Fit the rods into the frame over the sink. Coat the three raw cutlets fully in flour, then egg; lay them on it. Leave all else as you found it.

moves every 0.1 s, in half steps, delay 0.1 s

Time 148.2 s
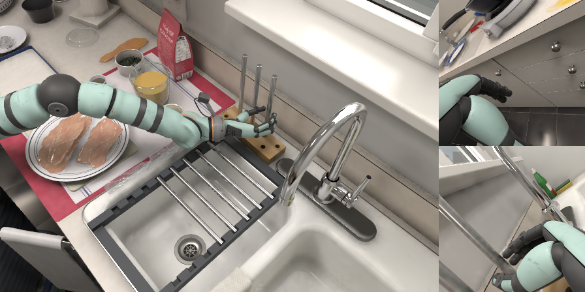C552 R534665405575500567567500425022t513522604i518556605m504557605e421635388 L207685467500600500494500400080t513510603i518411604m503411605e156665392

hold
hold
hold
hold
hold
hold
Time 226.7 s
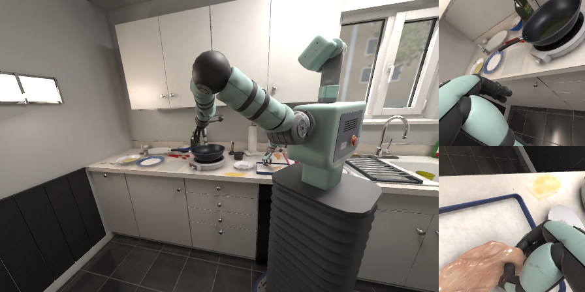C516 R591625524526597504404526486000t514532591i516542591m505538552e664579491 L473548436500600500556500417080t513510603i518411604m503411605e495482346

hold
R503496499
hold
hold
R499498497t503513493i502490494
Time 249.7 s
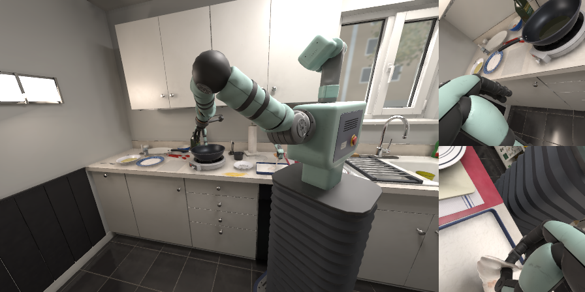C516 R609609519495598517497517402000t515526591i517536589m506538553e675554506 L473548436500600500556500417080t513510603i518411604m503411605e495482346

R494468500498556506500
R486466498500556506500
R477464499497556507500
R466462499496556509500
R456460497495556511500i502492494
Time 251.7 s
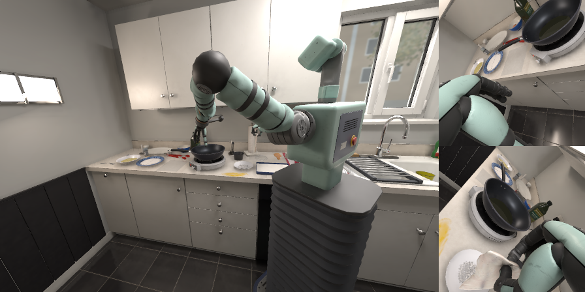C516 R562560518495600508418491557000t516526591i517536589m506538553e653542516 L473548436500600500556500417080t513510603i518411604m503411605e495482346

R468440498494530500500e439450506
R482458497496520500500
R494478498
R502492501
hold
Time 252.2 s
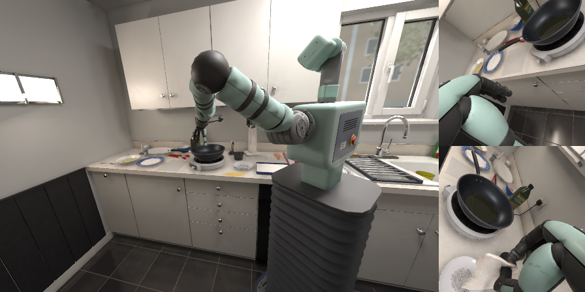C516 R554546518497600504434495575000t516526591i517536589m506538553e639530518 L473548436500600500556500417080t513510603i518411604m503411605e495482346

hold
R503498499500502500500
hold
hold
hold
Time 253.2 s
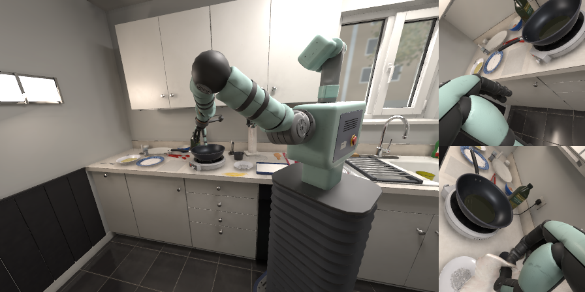C516 R554546518497600504435495575000t516526591i517536589m506538553e638529518 L473548436500600500556500417080t513510603i518411604m503411605e495482346

hold
hold
hold
hold
B502502500
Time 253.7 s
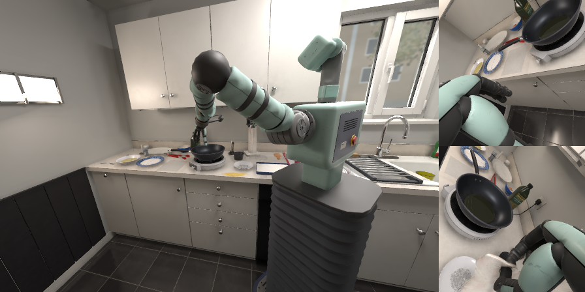C516 R554546518497600504435495575000t516526591i517536589m506538553e638529518 L473548436500600500556500417080t513510603i518411604m503411605e495482346

B506505500
B509508500
B512511500
B515514500
B518516500
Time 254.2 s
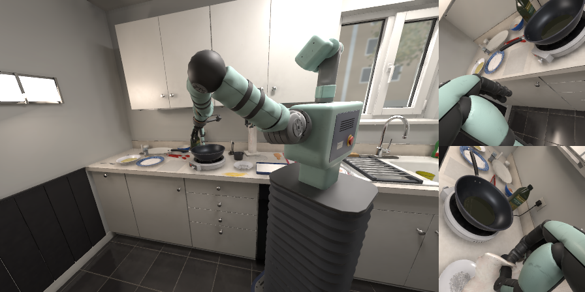C516 R550546519496600504435494575000t516526591i517536589m506538553e633529519 L469548437500600500556500417080t513510603i518411604m503411605e490482347

B521519500
B524522500
B527525500
B530527500
B532529500
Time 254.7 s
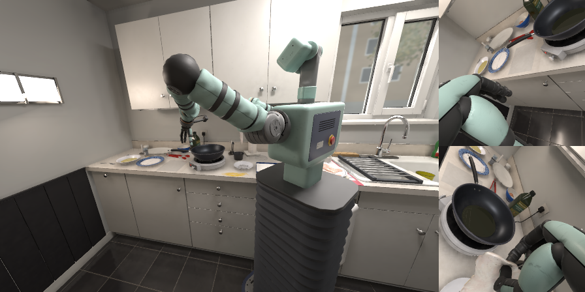C516 R533546523496600504435495575000t516526591i517536589m506538553e617529523 L453548441500600500556500417080t513510603i518411604m503411605e474482351

B534531500
B537534500
B540536500
B542538499
B543540499
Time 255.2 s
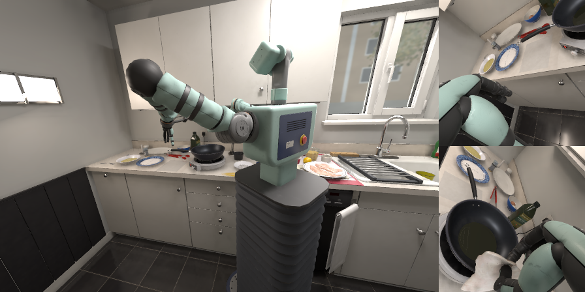C516 R507546529497600504435495575000t516526591i517536589m506538553e591529529 L426548447500600500556500417080t513510603i518411604m503411605e448482358

B545541500
B547543500
B549544500
B550545500
B551546500
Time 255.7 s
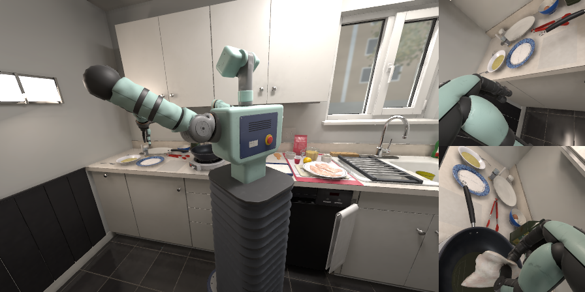C516 R473546537497600504435495576000t516526591i517536589m506538553e557529537 L392548455500600500556500417080t513510603i518411604m503411605e414482366

B552548500
B553549500
B554549500
B554549500
B554549499
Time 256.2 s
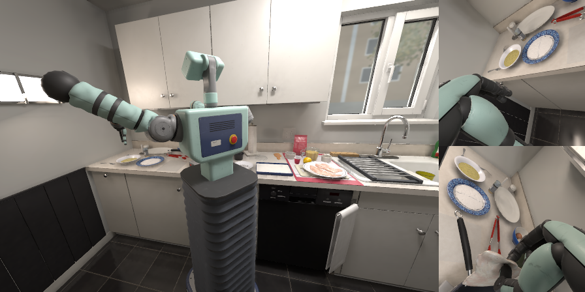C516 R434546547497600504435495576000t516526591i517536589m506538553e519529547 L354548465500600500556500417080t513510603i518411604m503411605e375482375

B554549499
B555549500
B554549500
B553549500
B553548500
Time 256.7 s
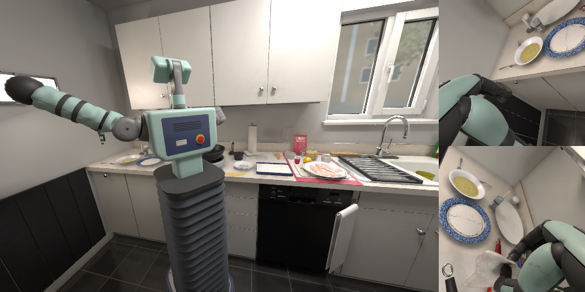C516 R395546557497600504435495576000t516526591i517536589m506538553e479529557 L314548475500600500556500417080t513510603i518411604m503411605e335482385

B552548500
B551547500
B550545500
B549544500
B547543499
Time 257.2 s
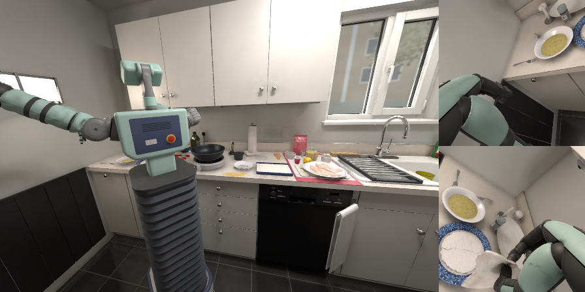C516 R356546566497600504435495576000t516526591i517536589m506538553e441529566 L275548484500600500556500417080t513510603i518411604m503411605e297482394

B545541499
B543539500
B541537500
B539535500
B536533500
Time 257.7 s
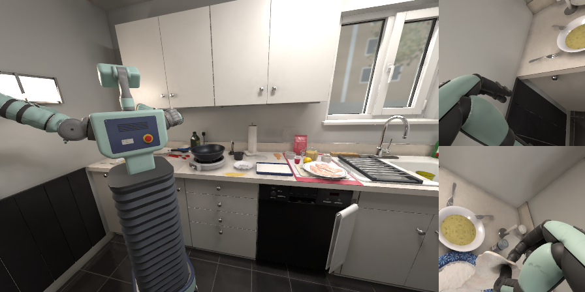C516 R324546574497600504435495576000t516526591i517536589m506538553e409529574 L243548493500600500556500417080t513510603i518411604m503411605e264482402

B534531500
B532529500
B529527500
B526524500
B523521500
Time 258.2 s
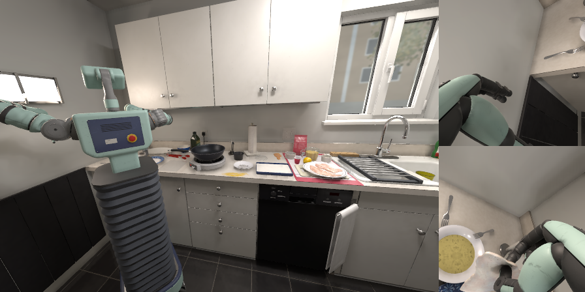C516 R299546580497600504435495576000t516526591i517536589m506538553e384529580 L218548499500600500556500417080t513510603i518411604m503411605e240482408

B521519500
B518516500
B514513500
B511510500
B508508500
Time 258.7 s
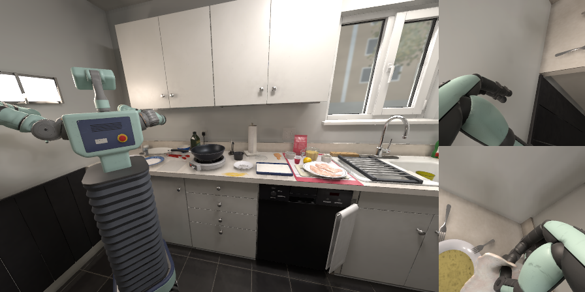C516 R285546584497600504435495576000t516526591i517536589m506538553e370529583 L204548502500600500556500417080t513510603i518411604m503411605e225482412

B505505500
hold
hold
hold
hold
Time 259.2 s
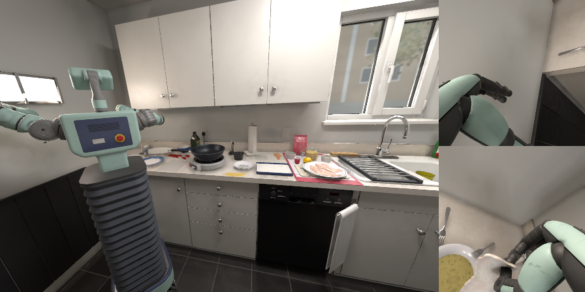C516 R282546584497600504435495576000t516526591i517536589m506538553e367529584 L201548503500600500556500417080t513510603i518411604m503411605e222482413

hold
hold
R499530497497500497500
R499562497494498493500
R499574497490498492500
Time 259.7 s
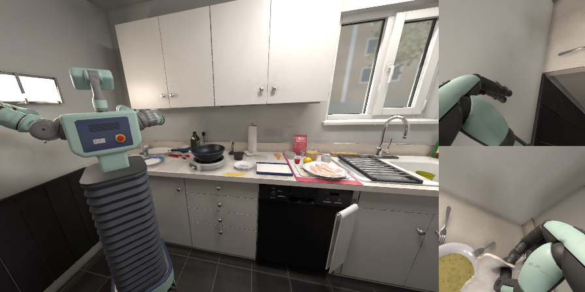C516 R282549584498600503435496576000t516526591i517536589m506538553e367531584 L201548503500600500556500417080t513510603i518411604m503411605e222482413

R501580498490498494500
R500584496490498494500
R500584496490498492500
R499584497490498492500e494550483
R497582497490498492500
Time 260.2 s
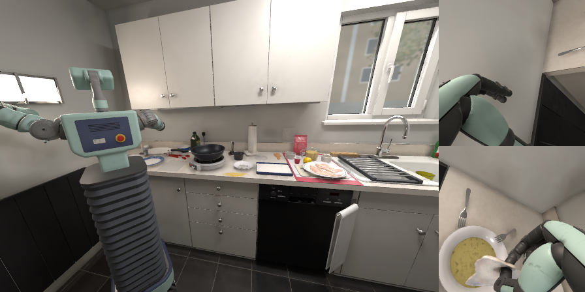C516 R281572583506600494434509574000t516526591i517536589m506538553e366543581 L201548503500600500556500417080t513510603i518411604m503411605e222482413

R499568497492500493500
R501548498495500496500
R502526496
R503510499500500500500
hold
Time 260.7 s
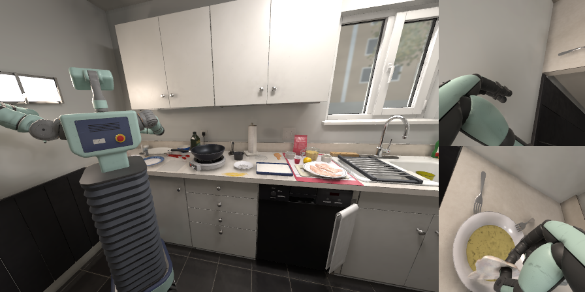C516 R280589583511599487434517573000t516526590i517536589m506538553e365552577 L201548503500600500556500417080t513510603i518411604m503411605e222482413

R503496499500500500500
R503496499
hold
hold
hold
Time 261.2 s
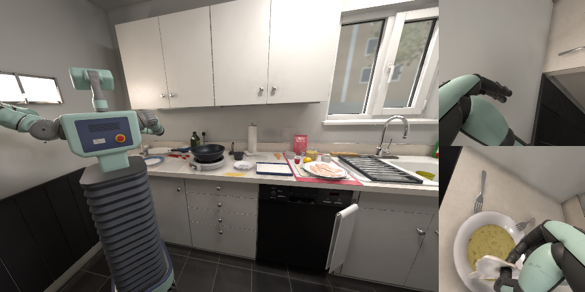C516 R280590583512599487434517573000t516526590i517536589m506538553e365552577 L201548503500600500556500417080t513510603i518411604m503411605e222482413

hold
R503502499
R501524503
R496546509
R484550524505500504500
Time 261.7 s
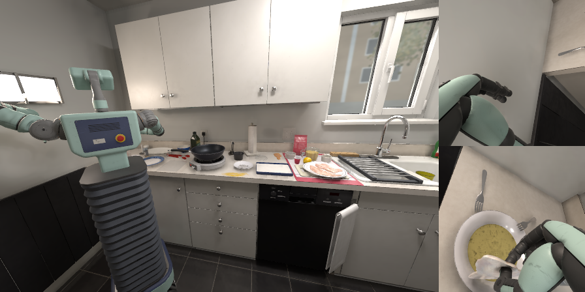C516 R280592583512598487434517573000t516526590i517536589m506538553e365554577 L201548503500600500556500417080t513510603i518411604m503411605e222482413

R473546541511500511500
R467546549511500515500
R466550551506500517500
R470554546499500519500
R475558541492500519500
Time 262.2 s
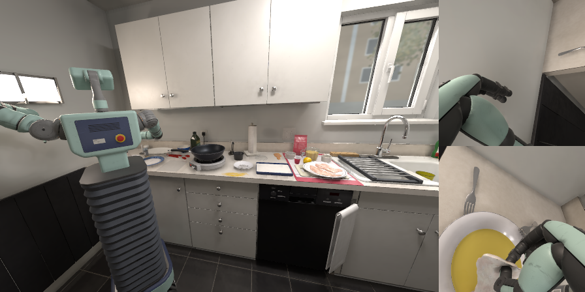C516 R272607594503600493433507574000t516526590i517536589m506538553e361560572 L201548503500600500556500417080t513510603i518411604m503411605e222482413

R478562539491502518500
R482560534489502517500
R491550522490502515500
R497536512490502513500
R505528504494500510500
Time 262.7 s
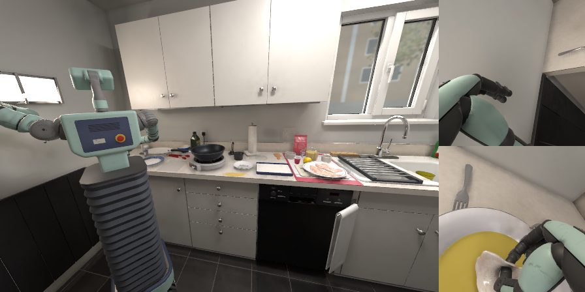C516 R265624603488598483432504574000t516526590i517536589m506538553e354563568 L201548503500600500556500417080t513510603i518411604m503411605e222482413

R509524499494500509500
R510520497495500507500
R509516495497500501500
R509508495503498486500
R507500492509496471500
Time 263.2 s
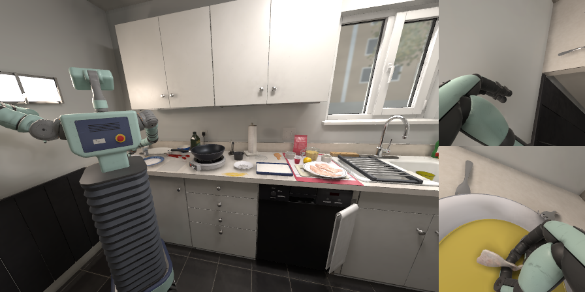C516 R266631603482596478432504573000t516526590i517536589m506538553e354566565 L201548503500600500556500417080t513510603i518411604m503411605e222482413

R506498491513494462500
R506498491515494458500
R504496491515494458500
R506496490514494460500
R507496492512494466500
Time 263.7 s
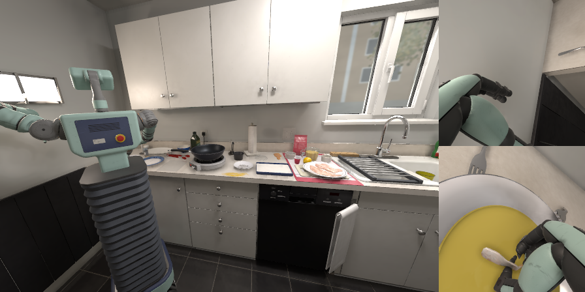C516 R268632602517598489433520571000t516527590i517536589m506538553e342561563 L201548503500600500556500417080t513510603i518411604m503411605e222482413

R507496494510496476500
R504496495506498485500
hold
R504498500
hold
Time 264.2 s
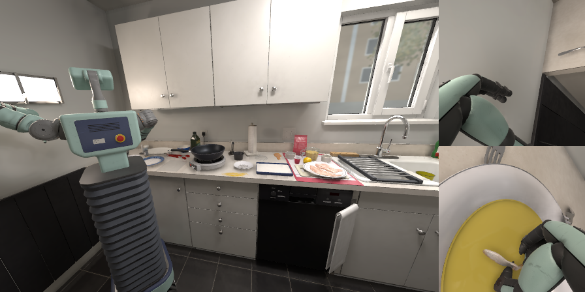C516 R269632601536593496435528571000t516527590i517536589m506538553e333558559 L201548503500600500556500417080t513510603i518411604m503411605e222482413

hold
hold
R497494503507500516500
R490492509513502531500
R487492510516502541500e558518528
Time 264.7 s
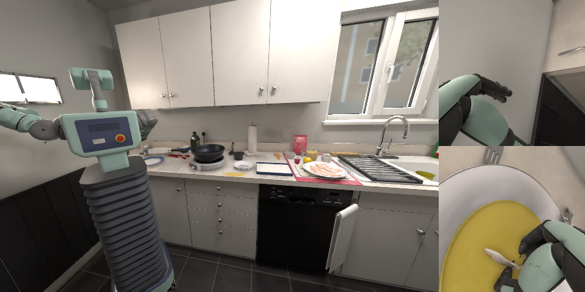C516 R269631601532595498434523571000t516527590i517536589m506538553e336559560 L201548503500600500556500417080t513510603i518411604m503411605e222482413

R485492511515500547500
R481492514513500542500
R479490515512500533500
R478486513509500525500
R478478513507500520500
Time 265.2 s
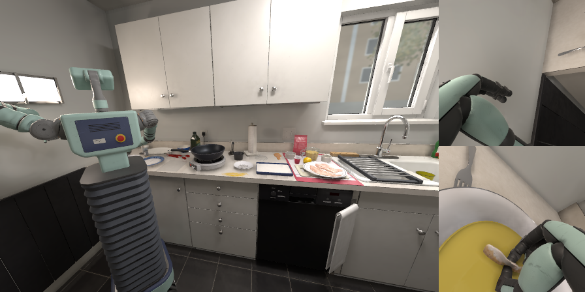C516 R262630606496599512432488573000t516527590i517536589m506538553e347564564 L201548503500600500556500417080t513510603i518411604m503411605e222482413

R482466512506500513500
R490454509
R495448507
R496446505
R503440499498500499500
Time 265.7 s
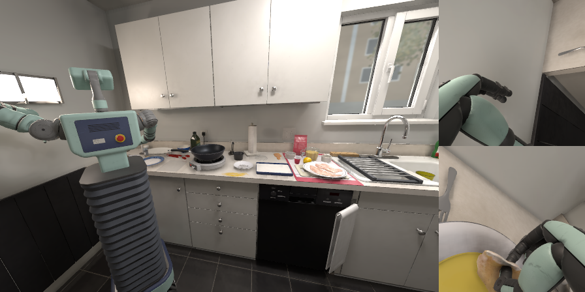C516 R257620609486598516434479572000t516527590i517536589m506538553e348562566 L201548503500600500556500417080t513510603i518411604m503411605e222482413

R509434495496500498500e518474525
R516432492495500496500e521472528
R524432488494500493500e524474525
R528432485492500493500e523476522
R528432485492500493500e520472521
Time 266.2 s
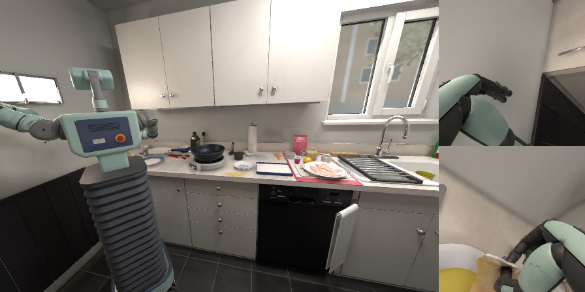C516 R259603607489599512434483573000t516527590i517536589m506538552e353555572 L201548503500600500556500417080t513510603i518411604m503411605e222482413

R524442488494500493500
R519452490493500495500
R511470494
R506486496
hold
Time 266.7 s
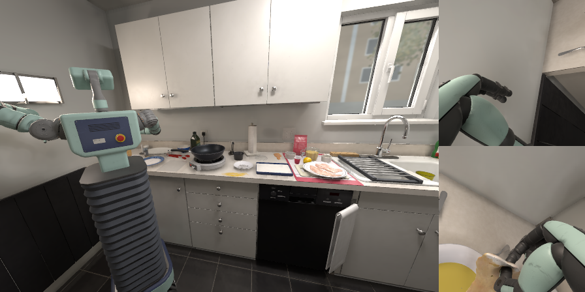C516 R264590604494600507433491574000t516527590i517536589m506538552e358550576 L201548503500600500556500417080t513510603i518411604m503411605e222482413

R504496500
hold
hold
hold
hold
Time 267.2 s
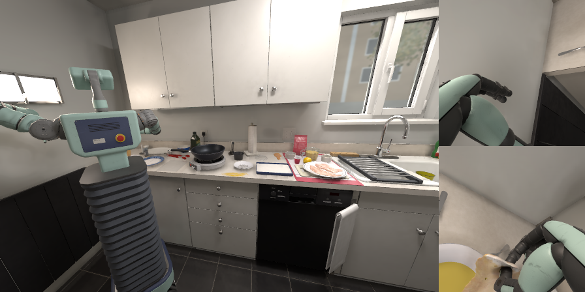C516 R265589604494600507433491574000t516527590i517536589m506538552e358550577 L201548503500600500556500417080t513510603i518411604m503411605e222482413

hold
hold
hold
hold
hold
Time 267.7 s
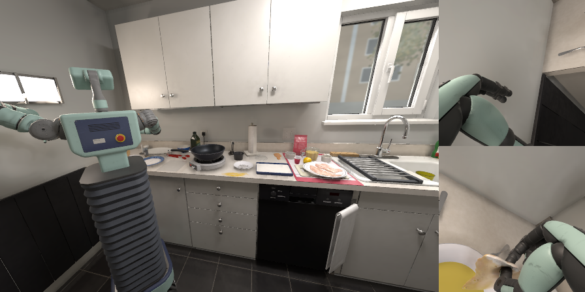C516 R265590604494600507433491574000t516527590i517536589m506538552e358550577 L201548503500600500556500417080t513510603i518411604m503411605e222482413

hold
hold
hold
hold
hold
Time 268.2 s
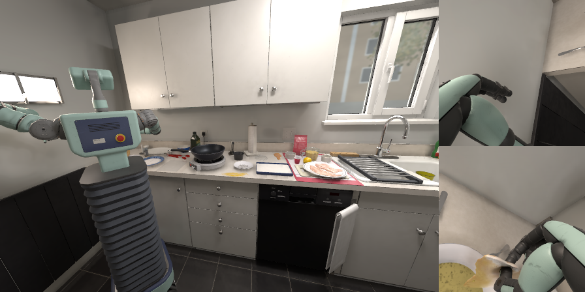C516 R265590604494600507433491574000t516527590i517536589m506538552e358550577 L201548503500600500556500417080t513510603i518411604m503411605e222482413

hold
hold
hold
hold
hold
